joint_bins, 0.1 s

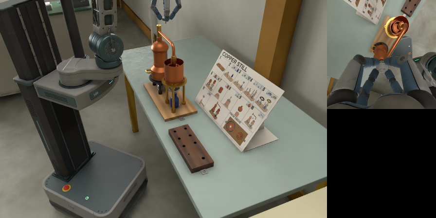R joints -23 -40 0 88 1 94 -149, 351 344 1139, -2 -3 -100, -86 -52 3, 29, tips 0 -20 157, 23 0 157, 0 27 157, -23 0 158. Torso joints 579. Base. Camera 922 -741 1534, -39 70 -60, 89 46 -4

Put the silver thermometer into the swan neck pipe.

125 122 123 131 126 128 124 22 128 128 128 128 128 128 128 128 128 128 128 128 128 128 128 128
